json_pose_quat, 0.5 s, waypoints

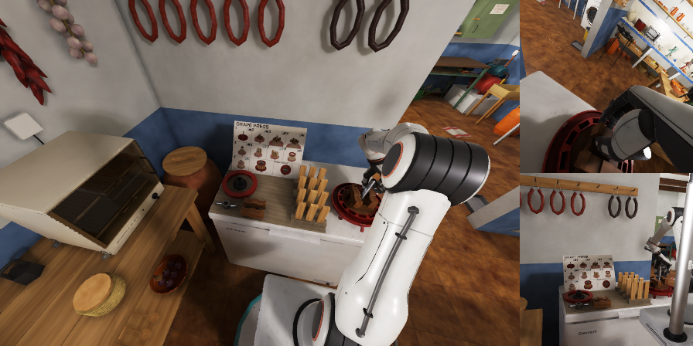R 645 -242 986, 0 9 -100, 0 -100 -9, 22, tips 21 44 176, 34 87 178, 8 87 178, -14 61 80, -31 59 72. Base. Head 12 46. Camera 21 172 1637, 68 14 -72, 20 -98 0
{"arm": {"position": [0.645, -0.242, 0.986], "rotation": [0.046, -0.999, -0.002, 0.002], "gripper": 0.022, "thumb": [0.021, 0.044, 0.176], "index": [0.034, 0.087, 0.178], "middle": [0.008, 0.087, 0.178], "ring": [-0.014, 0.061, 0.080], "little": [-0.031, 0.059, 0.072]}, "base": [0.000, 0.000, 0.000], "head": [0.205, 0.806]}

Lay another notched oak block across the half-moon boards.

{"arm": {"position": [0.645, -0.243, 0.975], "gripper": 0.007, "thumb": [0.022, 0.078, 0.164], "index": [0.031, 0.070, 0.171], "middle": [0.008, 0.066, 0.167], "ring": [-0.014, 0.061, 0.079], "little": [-0.030, 0.059, 0.073]}, "head": [0.204, 0.806]}
